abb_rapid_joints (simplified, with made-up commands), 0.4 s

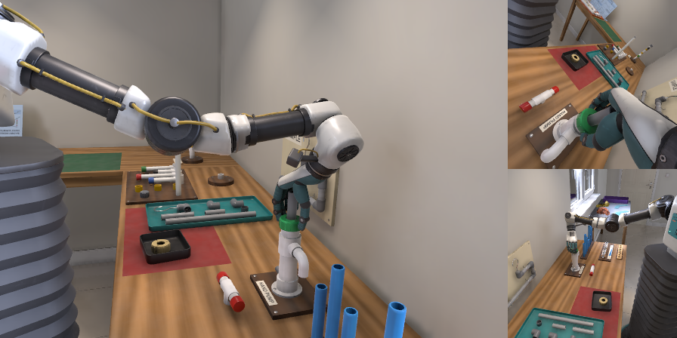R joints 54 31 41 54 -108 -101, 513 -426 989, 0 0 -100, 7 100 0, 48, tips 15 15 125, 21 79 126, 4 78 126, -13 77 122, -27 77 109. Torso joints 458. Base. Camera -87 -952 1313, 65 71 -26, 74 -67 3
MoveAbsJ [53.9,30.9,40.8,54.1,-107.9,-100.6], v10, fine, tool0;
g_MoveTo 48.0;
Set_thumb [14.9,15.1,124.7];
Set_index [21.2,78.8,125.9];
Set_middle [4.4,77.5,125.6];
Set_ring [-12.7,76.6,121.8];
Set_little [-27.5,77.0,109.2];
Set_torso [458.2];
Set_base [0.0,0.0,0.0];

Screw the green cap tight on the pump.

MoveAbsJ [33.1,38.3,71.6,66.4,-91.3,-61.3], v400, fine, tool0;
g_MoveTo 31.6;
Set_thumb [16.7,33.2,121.2];
Set_index [20.4,70.1,124.0];
Set_middle [4.4,73.1,123.7];
Set_ring [-12.6,73.0,121.8];
Set_little [-27.4,76.0,109.3];
Set_base [0.0,-0.1,0.0];
